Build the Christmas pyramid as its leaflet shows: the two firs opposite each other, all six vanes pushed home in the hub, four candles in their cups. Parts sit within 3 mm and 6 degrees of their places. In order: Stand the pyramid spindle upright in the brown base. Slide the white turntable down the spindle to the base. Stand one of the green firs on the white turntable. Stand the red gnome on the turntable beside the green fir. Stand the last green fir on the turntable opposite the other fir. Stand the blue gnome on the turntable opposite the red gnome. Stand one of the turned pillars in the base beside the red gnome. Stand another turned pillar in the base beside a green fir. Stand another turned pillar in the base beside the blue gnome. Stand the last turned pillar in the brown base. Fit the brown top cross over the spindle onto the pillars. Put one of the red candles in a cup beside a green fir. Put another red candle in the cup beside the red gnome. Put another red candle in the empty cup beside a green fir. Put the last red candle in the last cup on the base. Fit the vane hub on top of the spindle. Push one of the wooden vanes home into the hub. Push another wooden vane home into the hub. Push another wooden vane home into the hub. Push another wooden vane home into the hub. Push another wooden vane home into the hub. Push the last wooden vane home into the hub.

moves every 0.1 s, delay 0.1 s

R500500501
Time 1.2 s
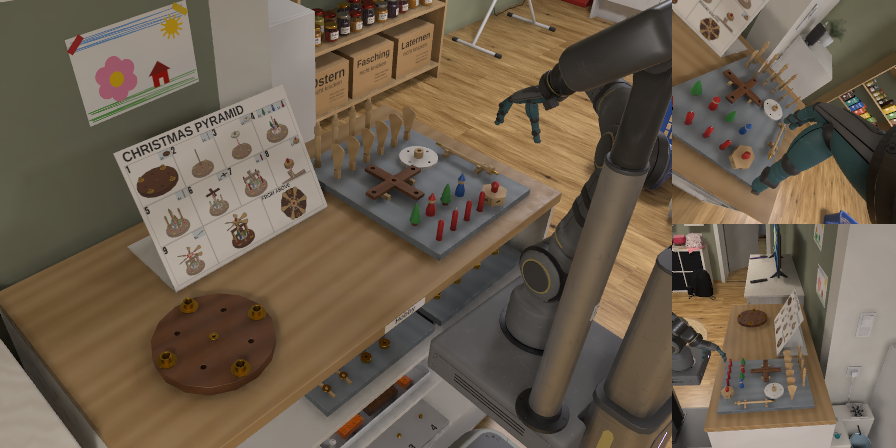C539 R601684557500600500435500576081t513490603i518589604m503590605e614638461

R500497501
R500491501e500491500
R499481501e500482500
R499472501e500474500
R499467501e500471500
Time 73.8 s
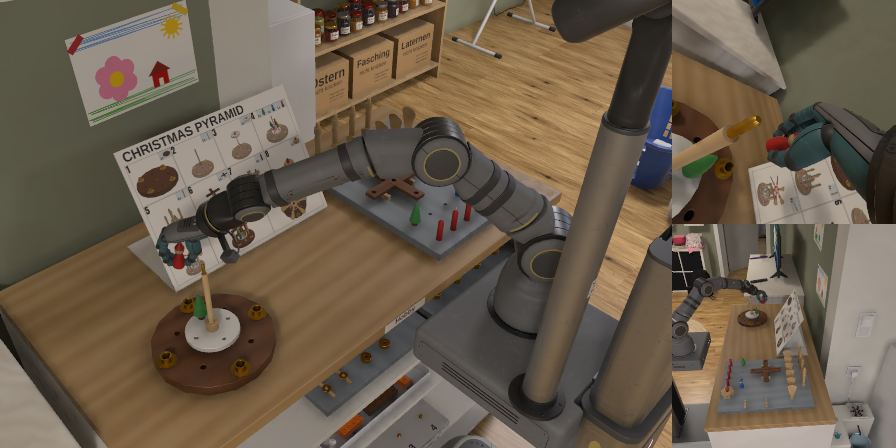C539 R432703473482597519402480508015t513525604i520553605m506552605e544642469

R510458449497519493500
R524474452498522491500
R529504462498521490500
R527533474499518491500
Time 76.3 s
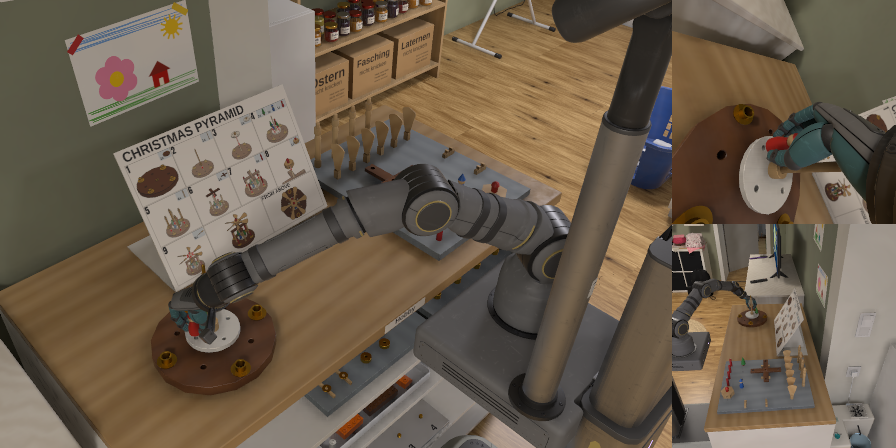C539 R442723451505598517410497544015t513525605i520553605m506552605e537652452

R501500501499500500500
R500500502
R500500502498500500500
R500500502498500500500
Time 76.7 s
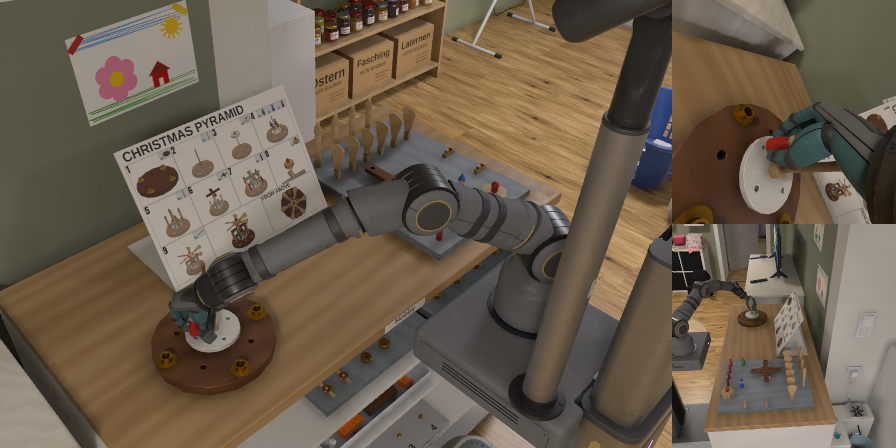C539 R442723451505598517410497544015t514525605i521553605m505552606e537652452

R500501502497500500500
R500501502
R500503502498500499500
R501504502
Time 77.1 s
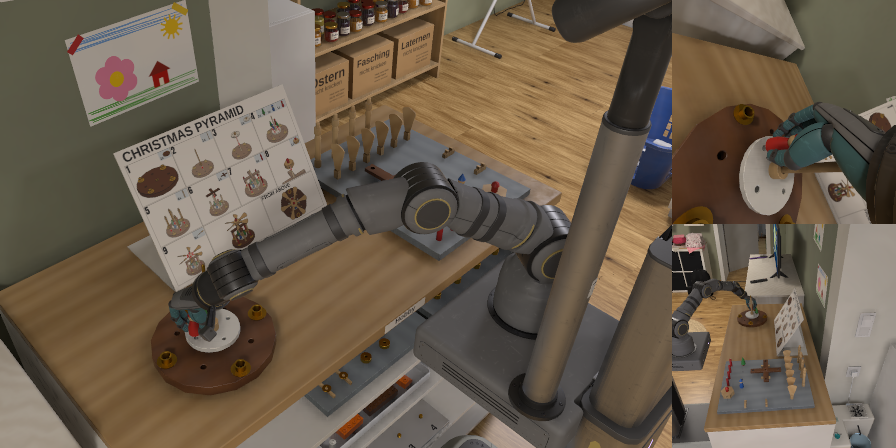C539 R442723452505599514410499544015t514525605i521553605m505552606e537652453

R501506502
R501506501
R501507501t500511497m500496498
R500507501
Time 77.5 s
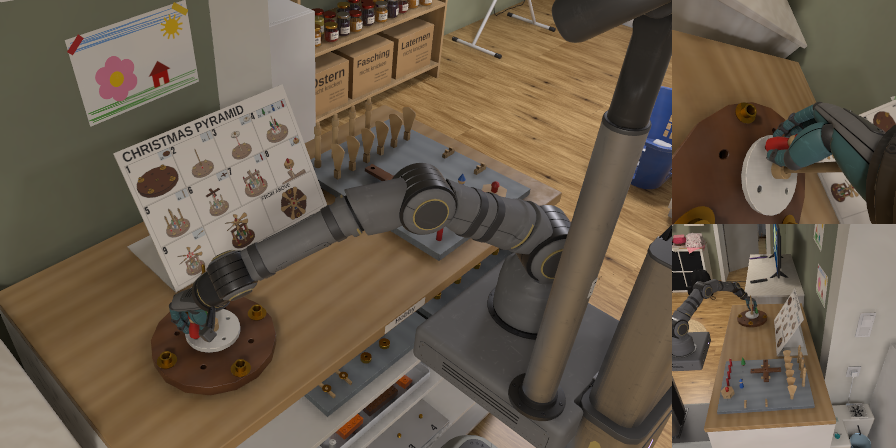C539 R442725452506599513410500544015t514525605i521553605m505552606e536653454

hold
R500503501
hold
hold
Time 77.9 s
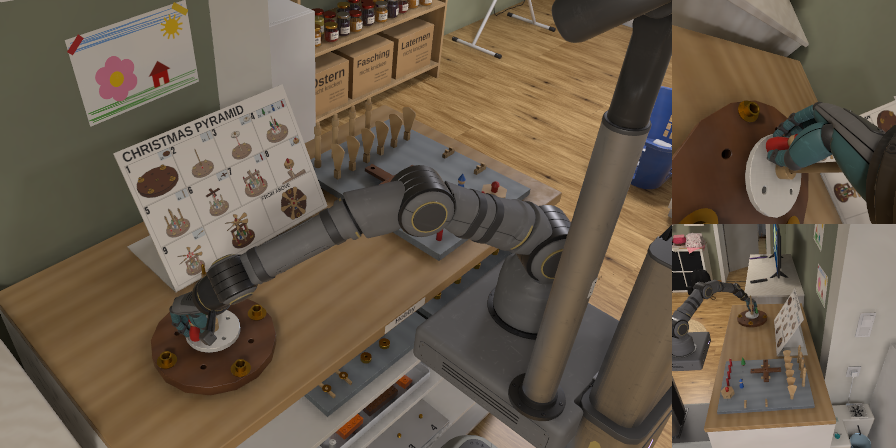C539 R442727452506599513410500544015t513525605i521553605m505552606e536654453

hold
Rt501508498i499495499m500497499
Rt500503499i499498499m500499499
Rt500499500i500501500m500501500
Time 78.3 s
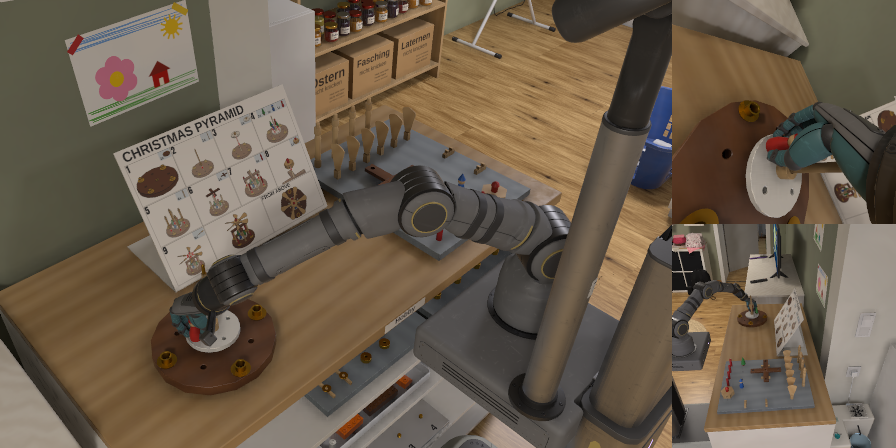C539 R442727452506599513410500544015t513525605i521553606m505552606e536654453

Rt500499500i500501500m500501500
Rt500498500i500502500m500502500
Rt500498500i500503500m500503500
Rt500494500i500506500m500507500
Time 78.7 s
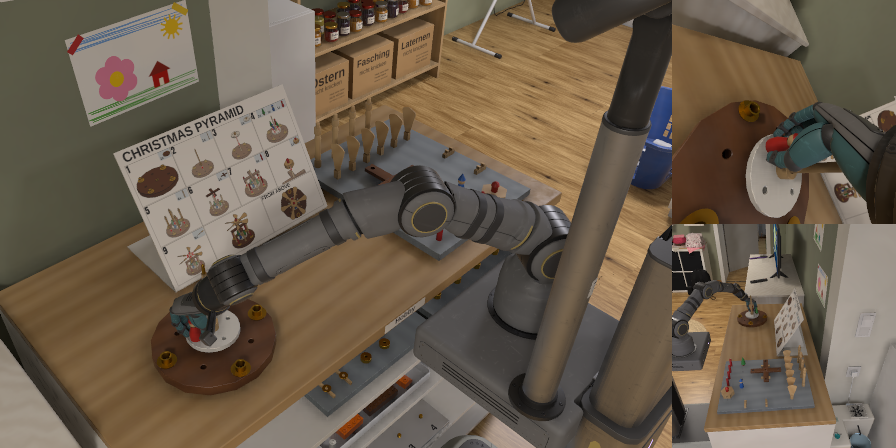C539 R442727452506599513410500544019t513523605i520555606m505554606e536654453

Rt500493500i500507500m500509500
hold
Rt500497500
hold
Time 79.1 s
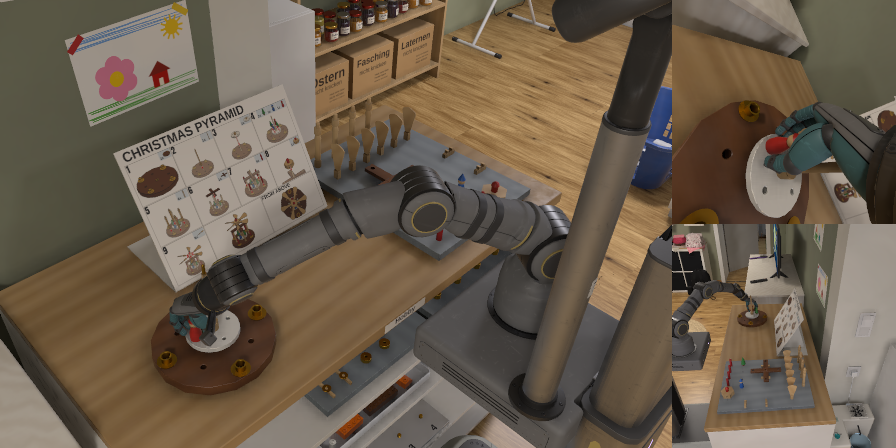C539 R442727452506599513410500544033t512516605i520562605m505562606e536654453

hold
R501498501
R501488501
R501476501
R500461501
R501449500
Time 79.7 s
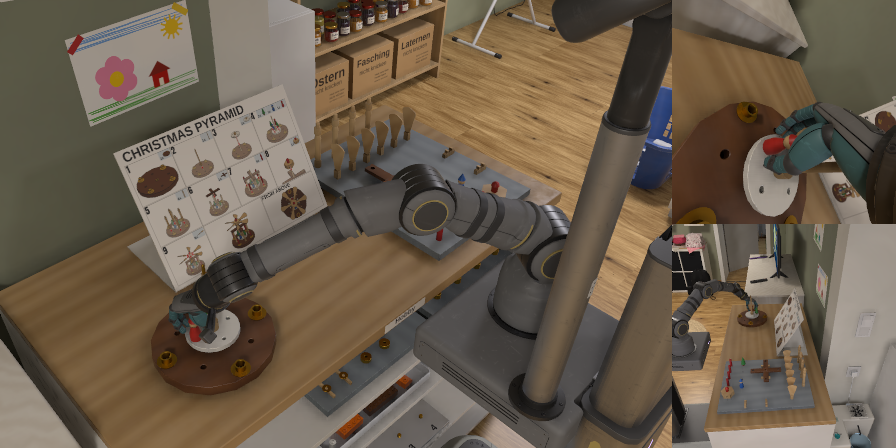C539 R442725452506599513410500544034t512516605i520562605m505563606e537653454

R502438498498498500500
R505431495497495499500
R511429491495491499500
R519431487493487498500t500499500i500501500
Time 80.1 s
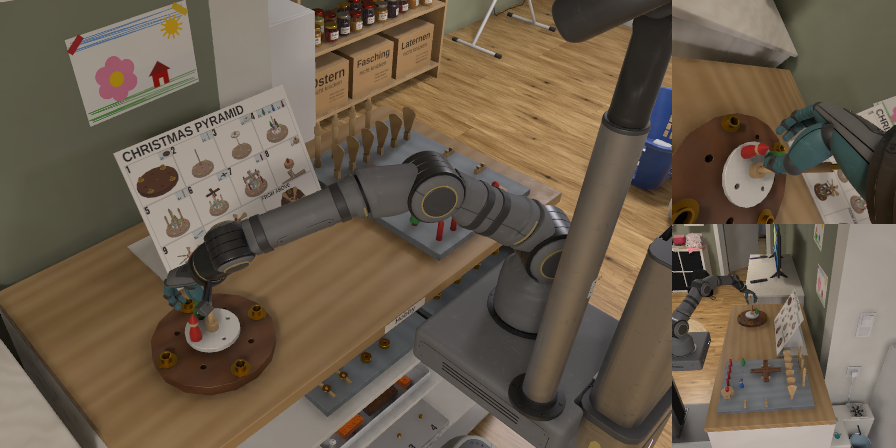C539 R442708451506599512410500543034t512516605i520562605m505563606e540647455

R533440491490484496500
R545452500488481495500
R552469519488483494500
R553485537490486494500
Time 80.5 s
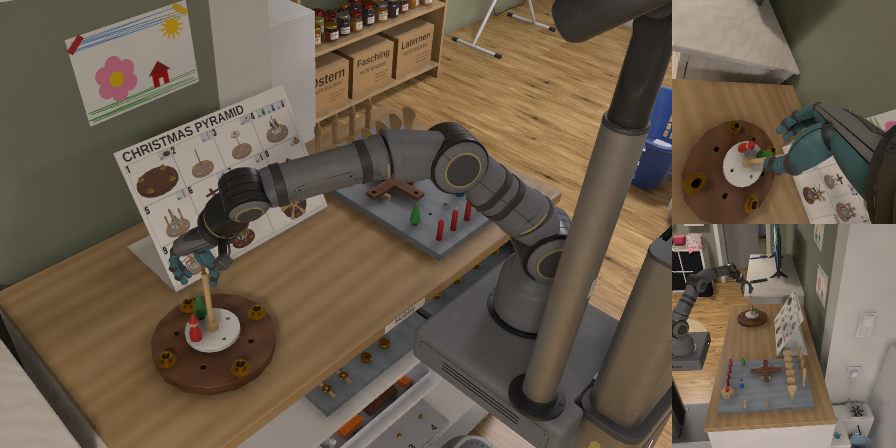C539 R450689448508600504404506529036t512515605i520563605m505563606e549636460

R550498551492490494500
R546505560493492495500
R543509564494495495500
R542511566495496496500
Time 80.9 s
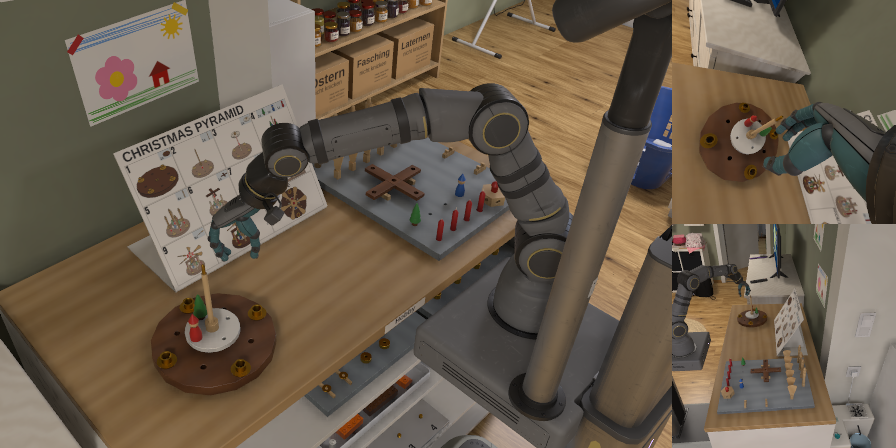C539 R466685460513599496402514514036t512515605i520563605m505563606e563626469

R542513566496498496500
R542513565497498497500
R543514563497499498500
R544514562497499498500
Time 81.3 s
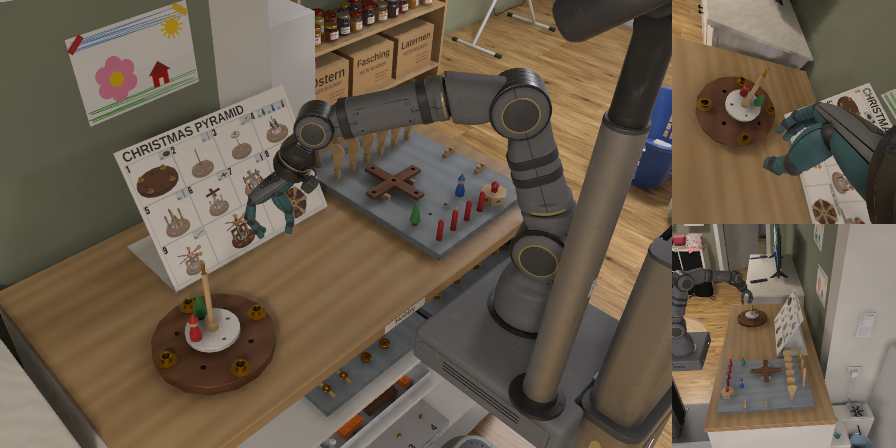C539 R479689480517598492402518510036t512515605i520563605m505563606e573622473

R546515561497499499500
R547515560
R549516558498500501500
R551516556498500501500
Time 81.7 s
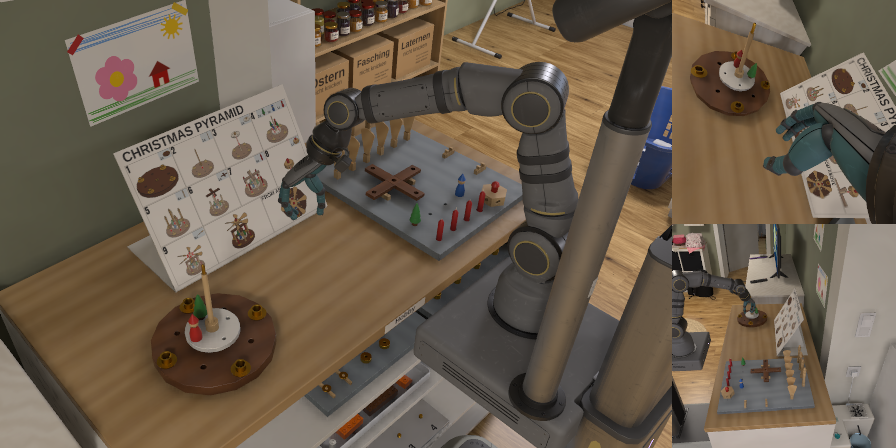C539 R492694498518598489402519508036t512515605i520563605m505563606e579621474

R554517554497500502500
R556517552497500503500
R557517549498500504500
R559518547498501504500
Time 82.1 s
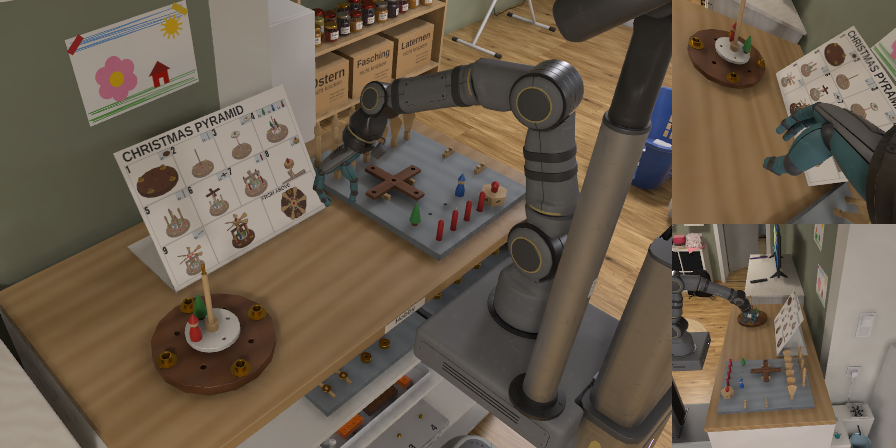C539 R508699515516598486402517508036t512515605i520563605m505563606e583620476

R560519545498501505500
R561521544498501505500
R561523542498501506500
R560526539497501507500
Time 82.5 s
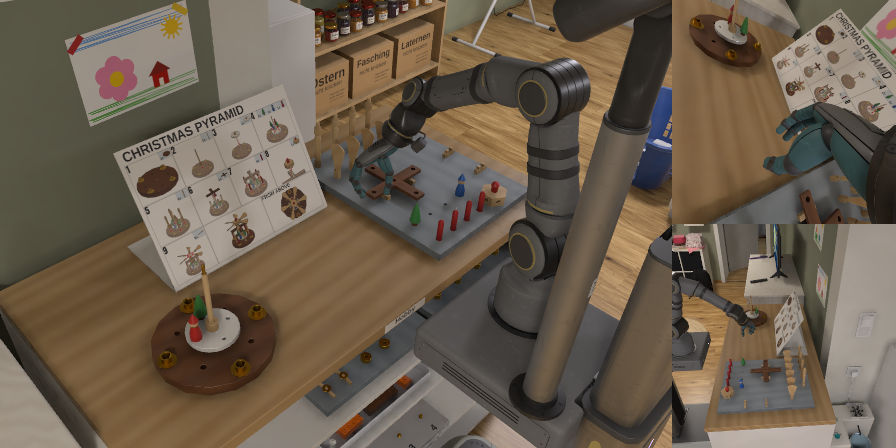C539 R526705529511598484401512508036t512515605i520563605m505563606e586621479

R555528535497501507500
R548529529498501507500
R536528521498501506500
R524525513499501505500
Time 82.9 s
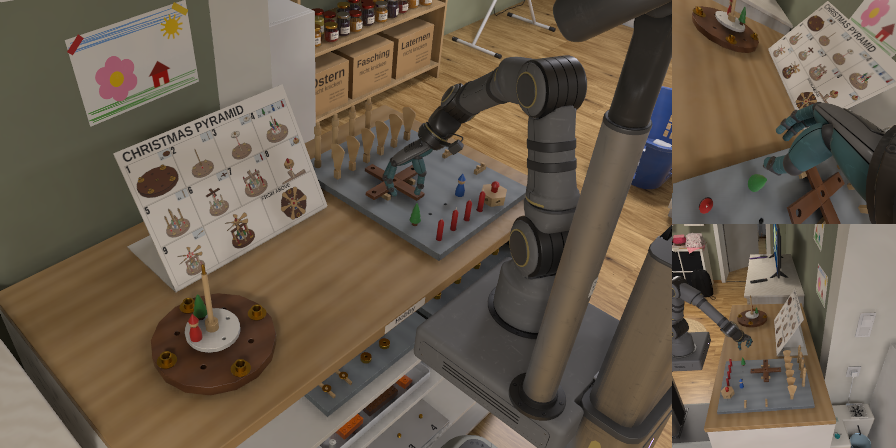C539 R544713540503598481401505509036t512515605i520563605m505563606e587623488

R513517507499501504500
hold
R502504501
hold
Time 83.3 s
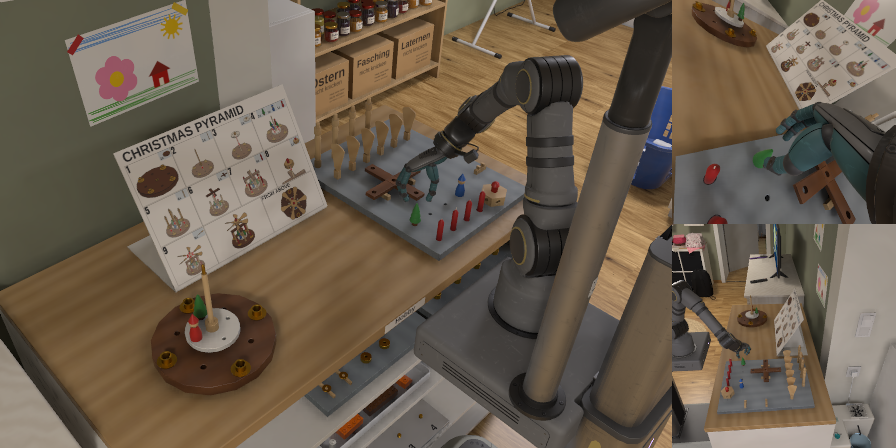C539 R550719543498598479401500510036t512515605i520563605m505563606e589625493

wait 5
R499500500
hold
hold
R500513501
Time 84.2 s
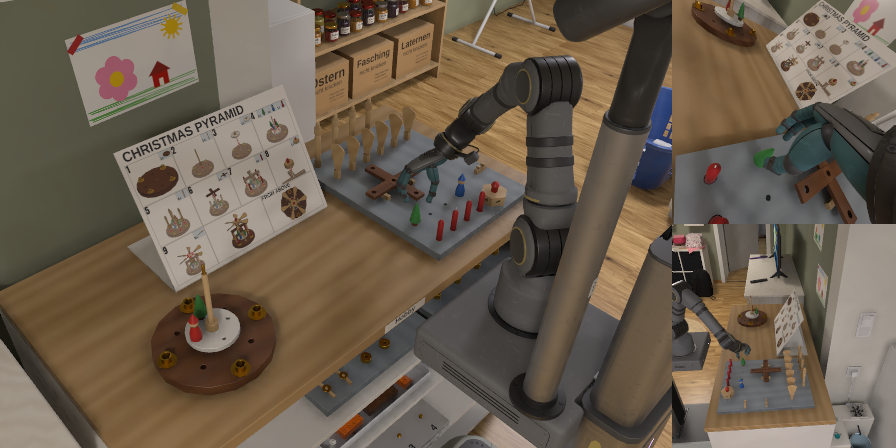C539 R549720543498598479401500510036t512515605i520563605m505563606e589625493

R500526501
R500535501
R500535501
R500525500
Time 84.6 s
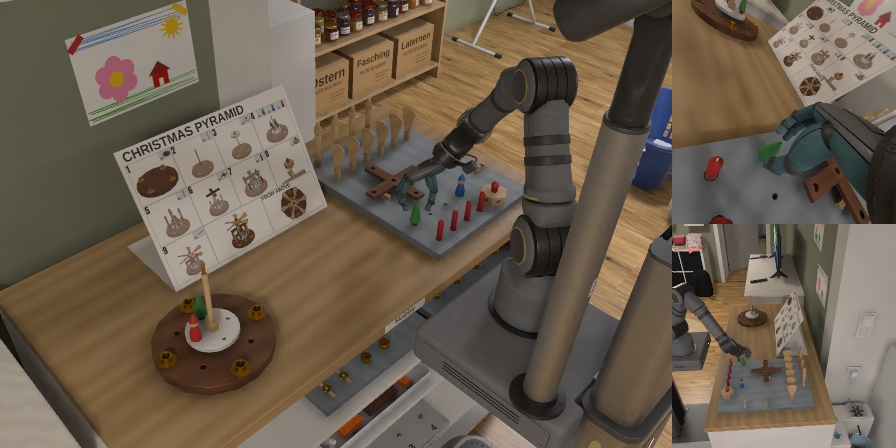C539 R549727543498598479401500510036t512515605i520563605m505563606e588627497

hold
hold
Rt500504500i500497500m501496500
Rt500506500i500494500m501494500
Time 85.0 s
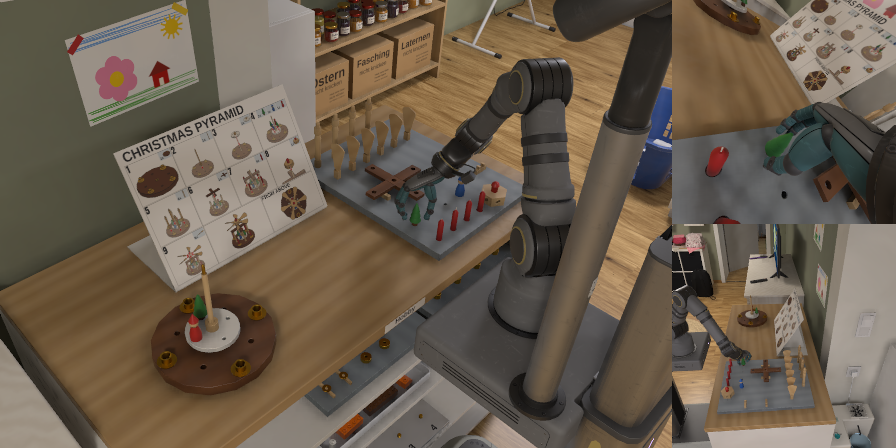C539 R549732543498598479401500510036t512515605i520563605m505563606e588630501

hold
Rt500505500i499494500m500494500
Rt500505500i499494500m500494500
Rt500505500i500494500m500494500
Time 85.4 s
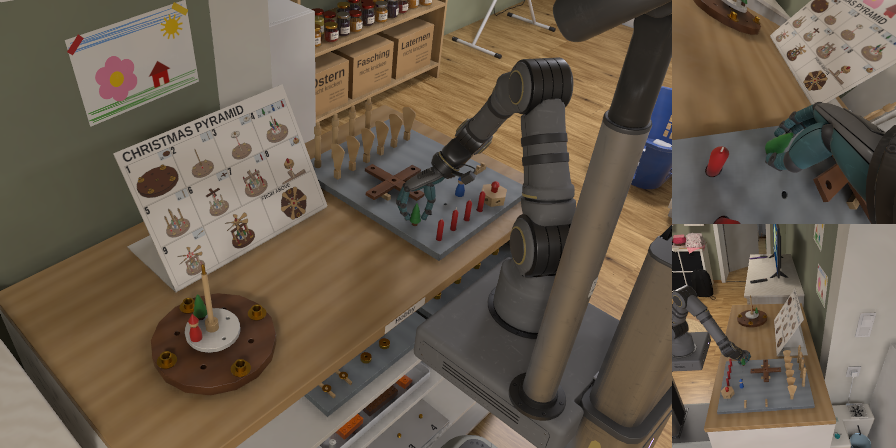C539 R549732543498598479401500510023t512521605i520557606m506556606e588630501

Rt500505500i500494500m500494500
Rt500500499i500494500m500498500
Rt501506498i499497499m499497498
Rt501511497i499496498m499495497
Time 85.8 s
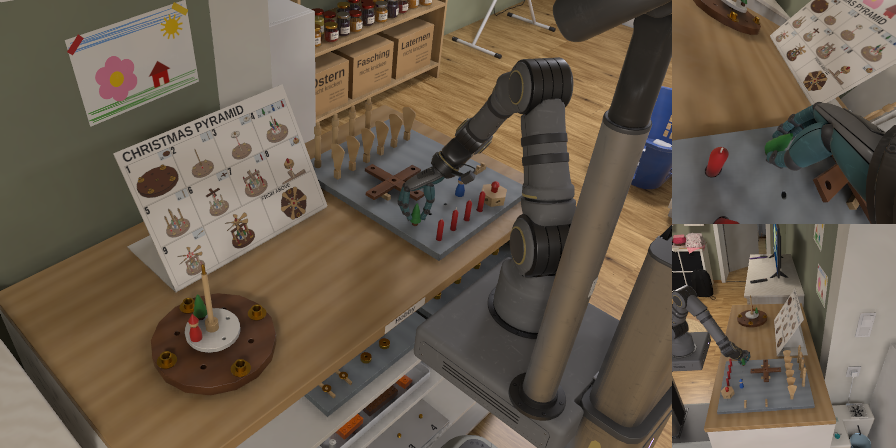C539 R549732543498598479401500510017t512522605i520551606m506552606e588630501

R500499500t502516495i499495497m499493496
R500491500
R500483500t501514496m500491496
R500483500t501508498i499496499m500493497
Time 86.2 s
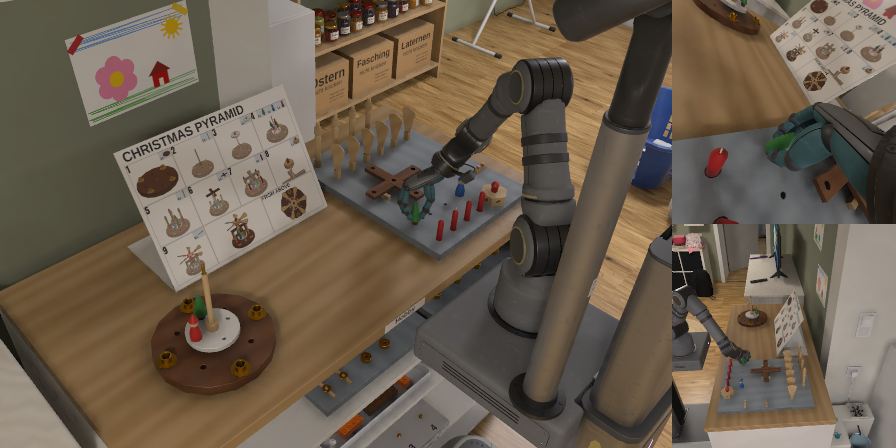C539 R549731543498598480401500510014t513526604i520552605m505553606e588630500

hold
hold
hold
hold
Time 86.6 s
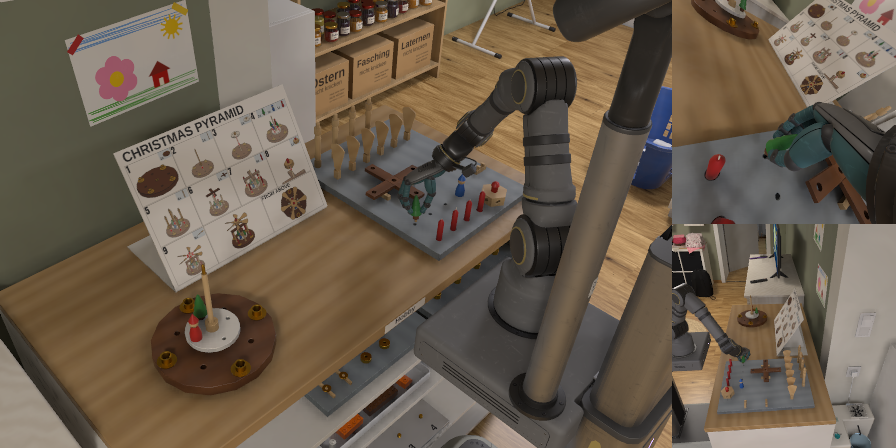C539 R549727543498598479401500510014t513525604i520552605m505553605e588628498

R495491499500501499500
R487482496500503498500
R472474491501505496500
R457471485501506495500
R445472480501507494500
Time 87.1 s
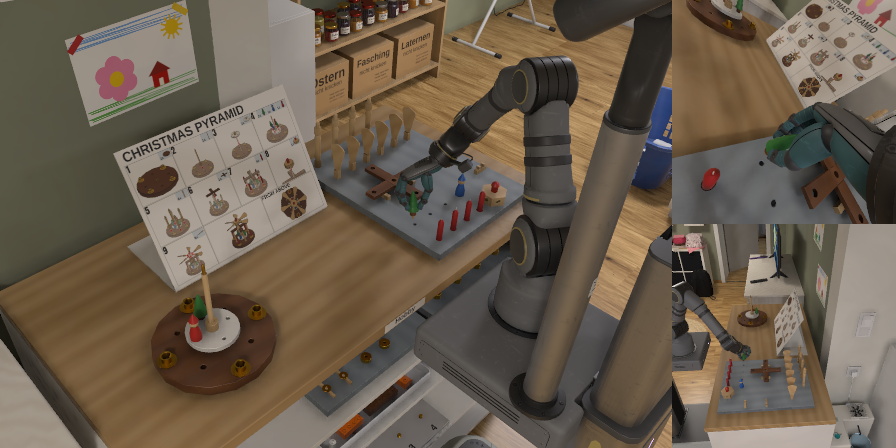C539 R546723542499598480401502513014t513525604i520552605m505553605e587626494

R438474477500508494500
R434476474500509494500
R433478473501509495500
R433479471501510495500t499508498
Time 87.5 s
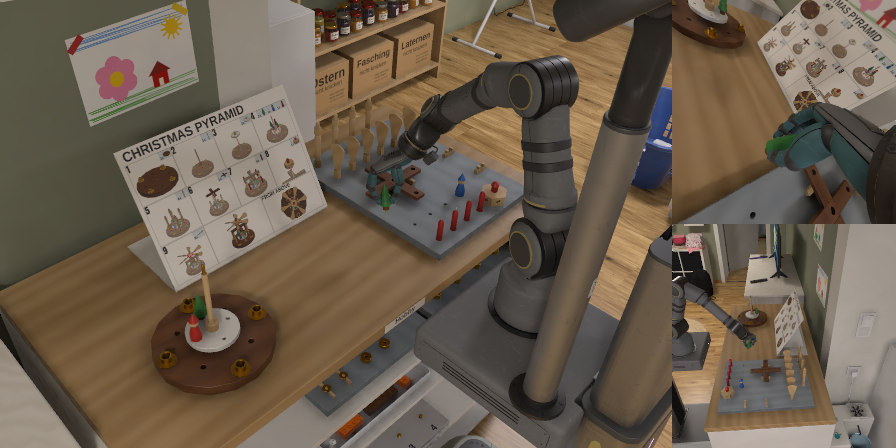C539 R529715536504598480402509521014t513525604i520552605m505553605e584623486

R433480470501510494500
R434480468501511494500
R435480466501511494500
R438479462501513493500
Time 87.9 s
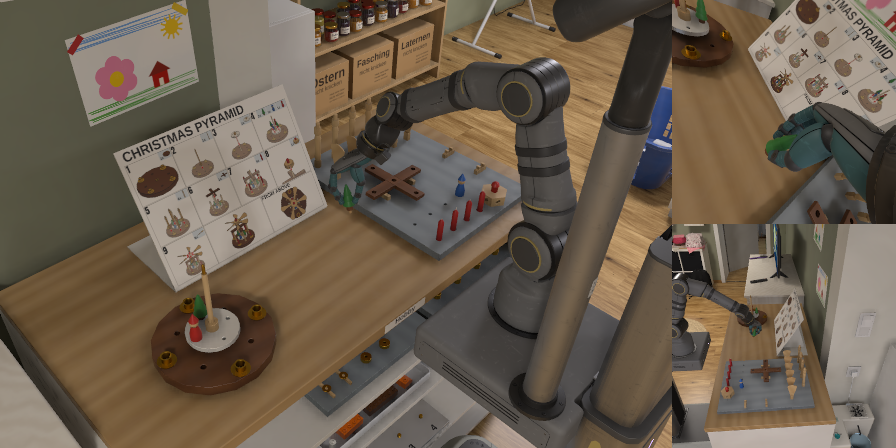C539 R508709527509598480406515530014t512525604i520551605m505553605e579623482

R441477459502514492500
R448473454502517491500t501510497i499495498
R456469450503519491500t501511497m500492497
R469465445503522490500t502512497i499494498
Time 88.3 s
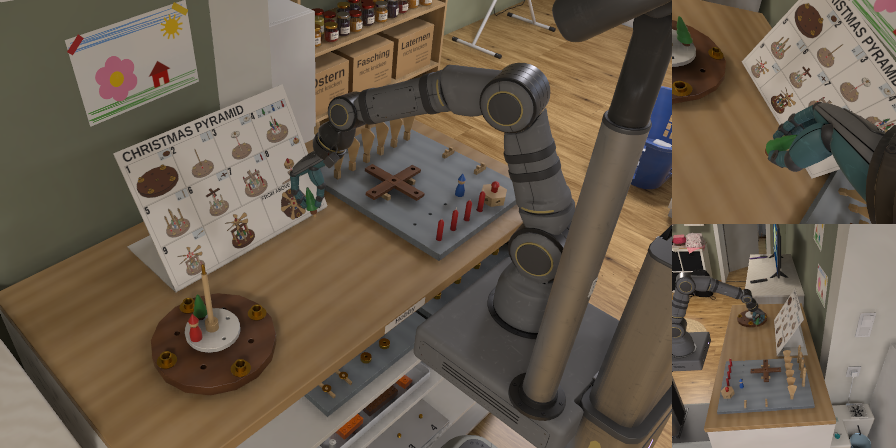C539 R490702515515597480413523543014t512525604i520551605m505553605e571624479

R481463441503524490500t502513497
R493464438504527490500
R501467436505529491500
R504473433506531493500
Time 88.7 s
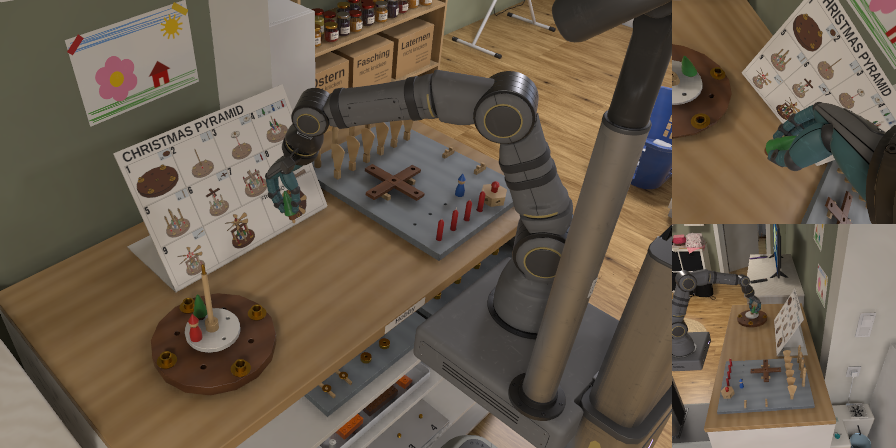C539 R482691497521595479428530563014t512525604i520551605m505553605e567624472

R501481431507532496500
R490495433508532500500
R478509438509531503500
R466522446510528506500
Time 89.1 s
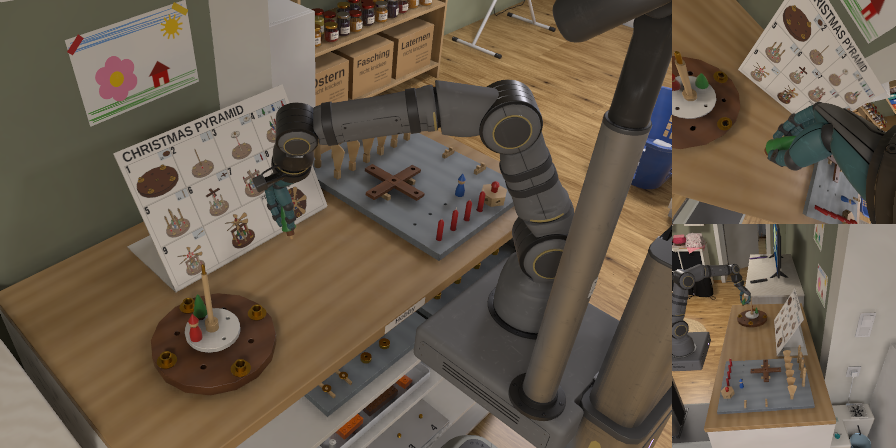C539 R482685476519596479454528585014t512526604i520551605m505553606e566625465

R458531453511525509500
R454537459511522511500
R453542464511521512500
R455547471511520512500
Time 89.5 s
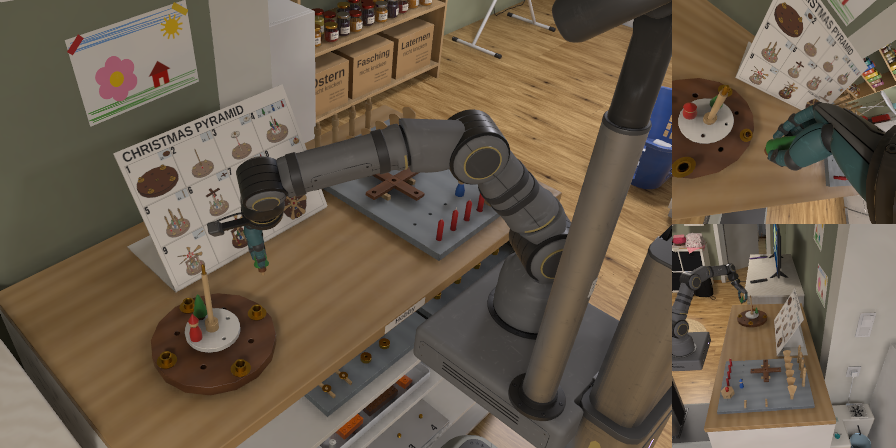C539 R470693460507599486479515597014t512526604i520551605m505553606e552634456

R460551477511518512500
R471552484509515511500
R483550491507510508500
R492542497504506505500
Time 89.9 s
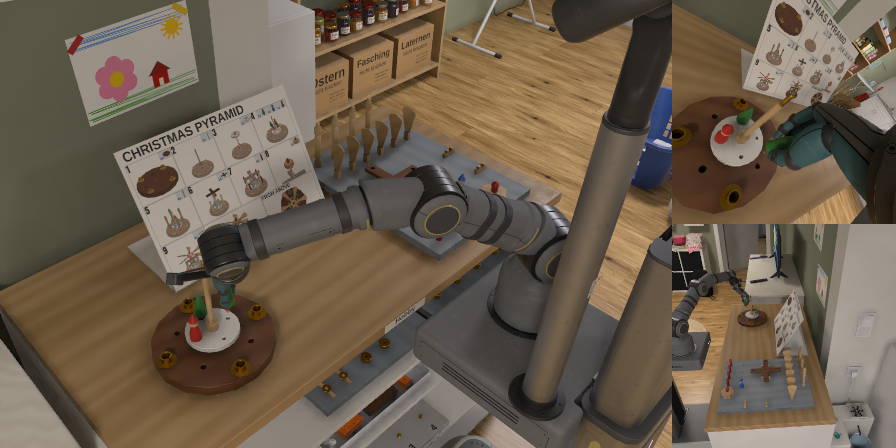C539 R456708452494600498498502600014t512526604i520551605m505553606e538652447

R497533500
R500521501
hold
hold
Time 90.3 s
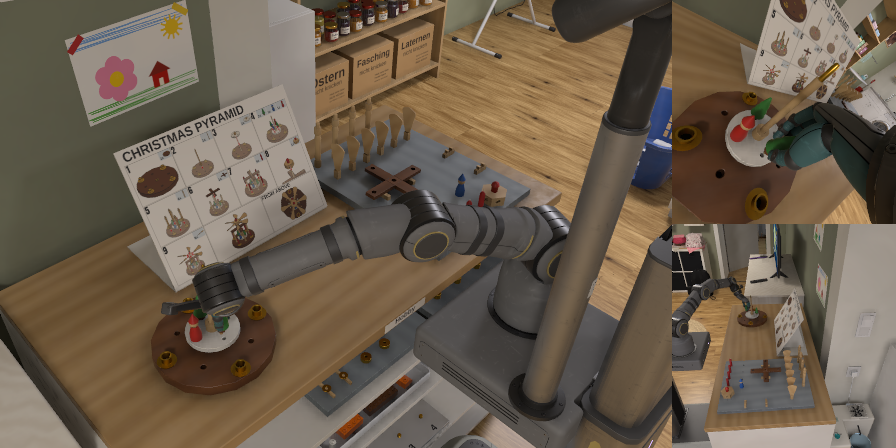C539 R454719451490599502503498600014t512525604i520551605m505553606e535660445

hold
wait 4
R501499502
hold
hold
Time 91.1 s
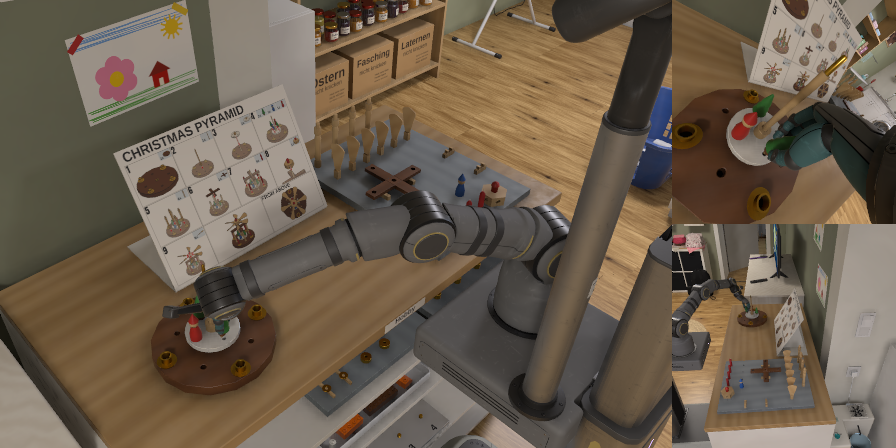C539 R454720451489599502503498600014t512525604i520551605m505553606e536660445

hold
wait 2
R500500501500500499500
R500500501499500498500
hold
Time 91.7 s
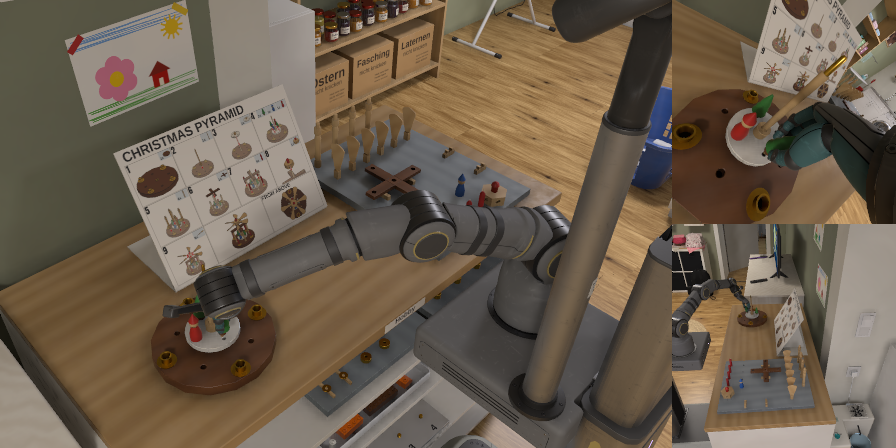C539 R454720451490599502503498600014t512525604i520551605m505553606e536659445

R500500501499500497500
R500501501
R499502501499500497500
R500504501
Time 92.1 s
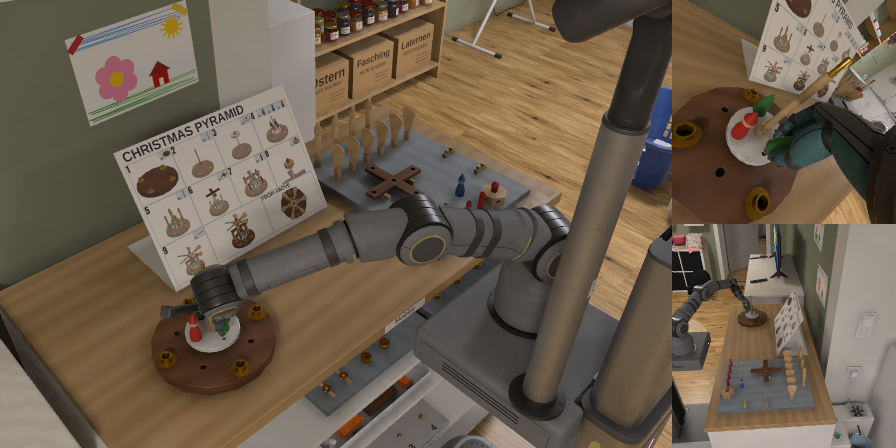C539 R454721451493600501503499600014t512525604i520551605m505553606e535662445

R500505501
R500506501
R500507501
R500507501
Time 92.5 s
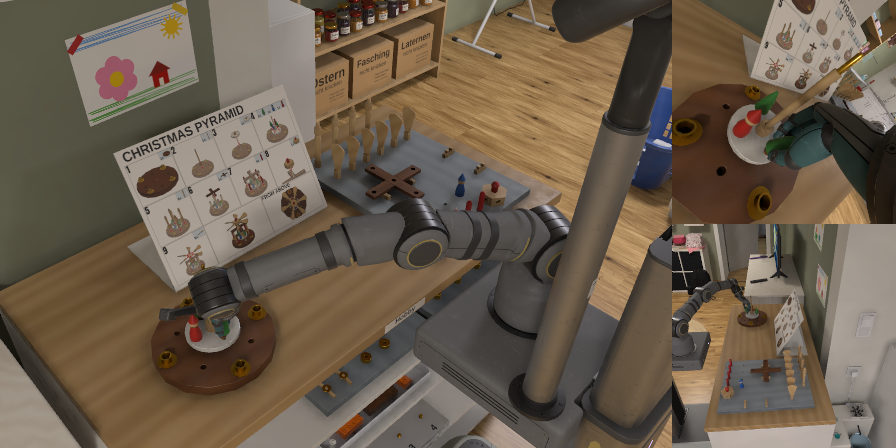C539 R454722451494600501503500600014t512526604i520551605m505553606e534664446

R501506501
R501504501
hold
hold
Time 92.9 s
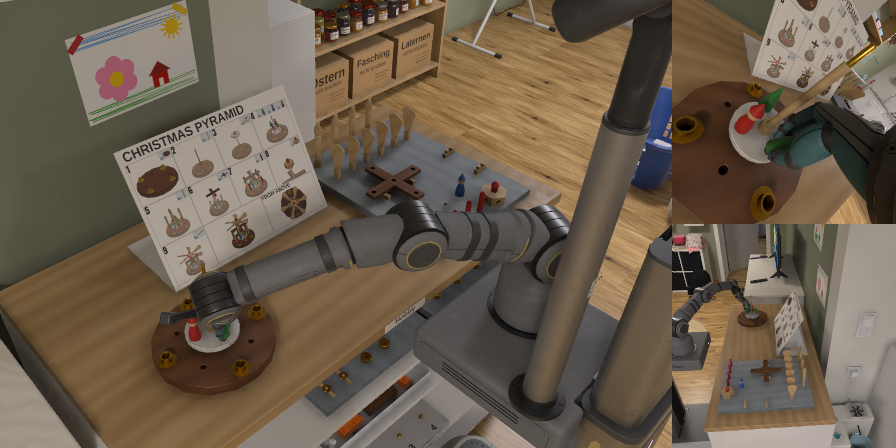C539 R454724451494600501503500600014t512525604i520551605m505553606e533665446

hold
hold
Rt501506498i499497499m500495498
Rt501500500i500499500m500499500
Rt500499500i500501500m500501500
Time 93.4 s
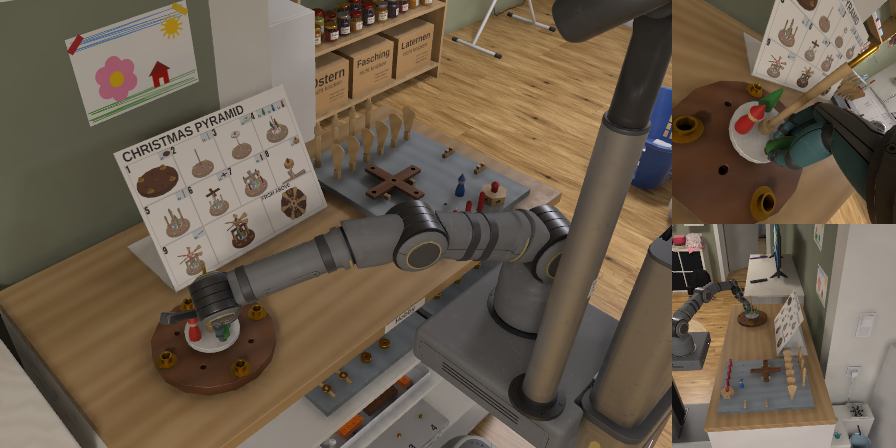C539 R454724451494600501503500600014t512525604i520551605m505553606e533665446

Rt500499500i500502500m500502500
Rt500498500i500503500m500503500
Rt500498500i500503500m500504500
Rt500492500i500509500m500508500
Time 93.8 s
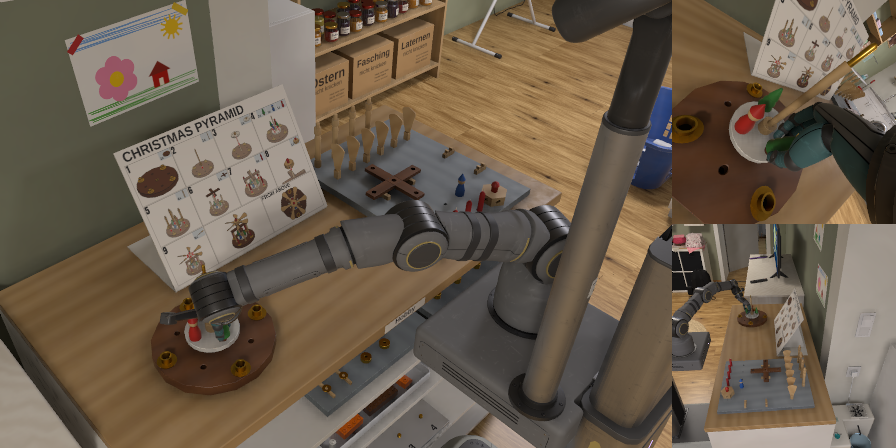C539 R454724451494600501503500600018t512523605i520553605m505555606e533665446

Ri500509500m500508500
hold
hold
hold
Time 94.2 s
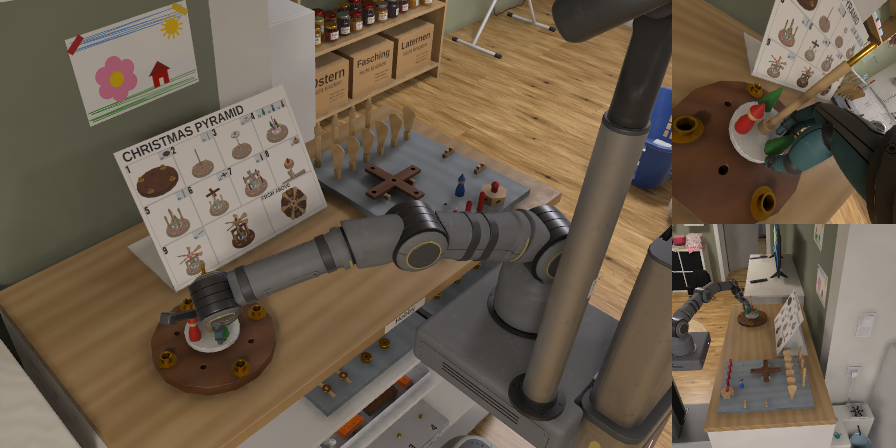C539 R454724451494600501503500600034t512516605i520562605m505563606e533665446

Ri500501500
R501493501
R501483501
R501468501500499500500
R502453502499498499500
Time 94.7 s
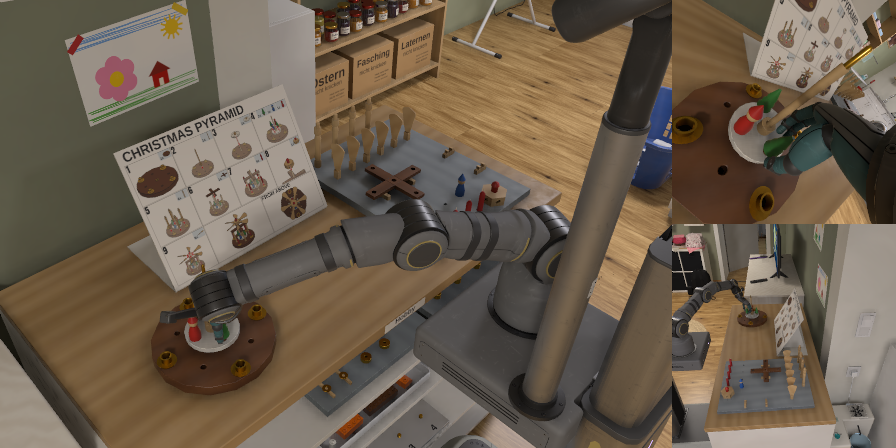C539 R454723451494600501503500600036t512515605i520564605m506564606e534664446

R508442505498495496500
R517435510496491494500
R526435519495487492500
R533438528494483492500
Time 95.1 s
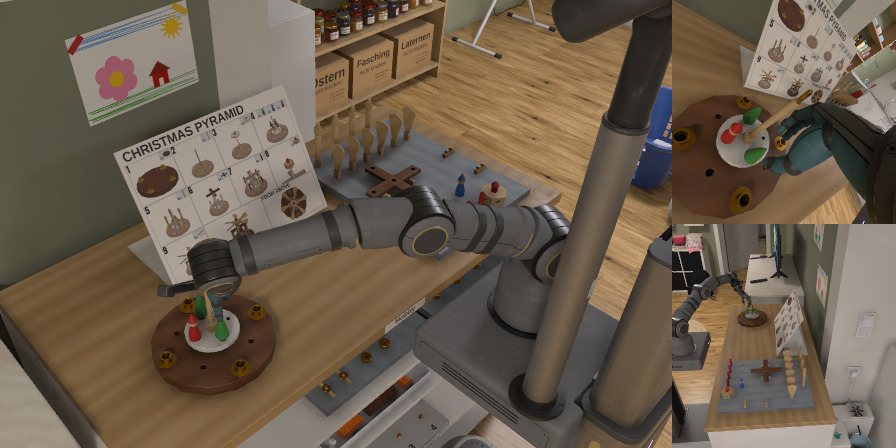C539 R456707452497600499499501600036t512515605i520564605m506564606e536657447

R535446540494480492500t500501500i500499500m500499499
R534457551493478493500
R528471561493477494500m500499500
R521485569493477496500
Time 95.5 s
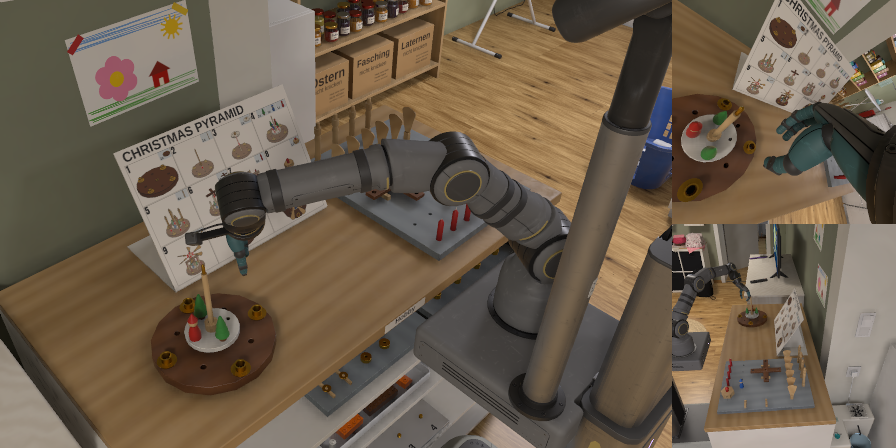C539 R466690462506600492480509598035t512516605i520563605m505563605e548637455

R514498574493478499500
R510507576494479501500
R510514577495481502500
R512518576495482502500
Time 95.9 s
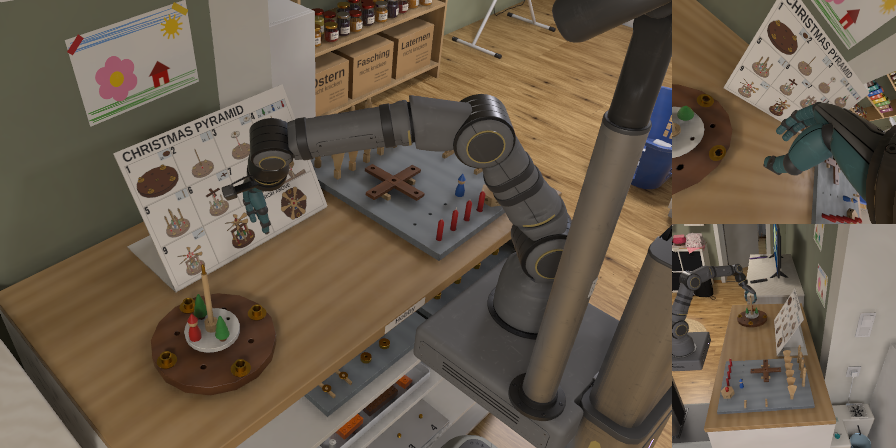C539 R471687483511598487457517589034t512516605i520563605m505563606e558629465

R516521574496484503500
R522522572496486504500
R528522570497488504500
R535521567498489504500
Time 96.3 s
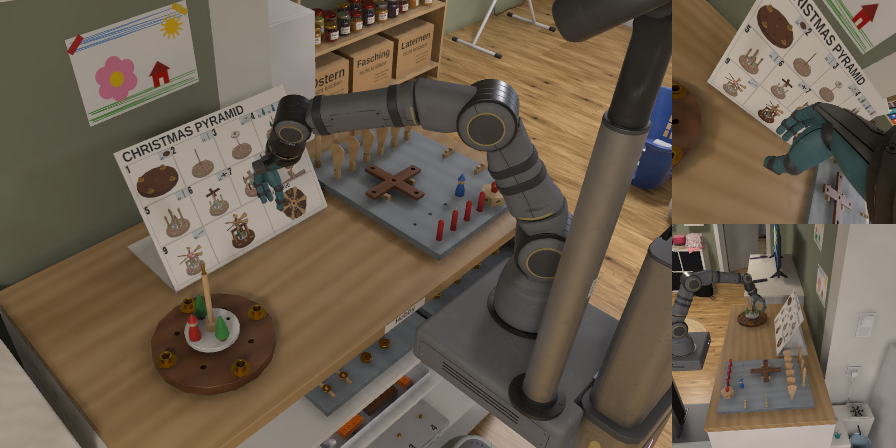C539 R475693506512598484442520579034t512516605i520563605m505563606e562627473

R541520563499490504500
R548518559500492503500
R553517554501494503500
R558515551501495503500
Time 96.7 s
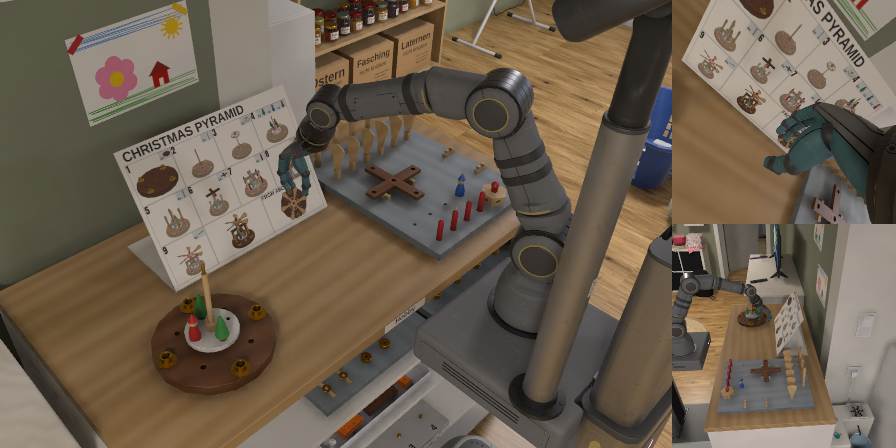C539 R487700526510598483432519571034t512516605i520563605m505563606e567626480

R562513547501496502500
R564511543502497502500
R566510540502498502500
R568509537503498502500
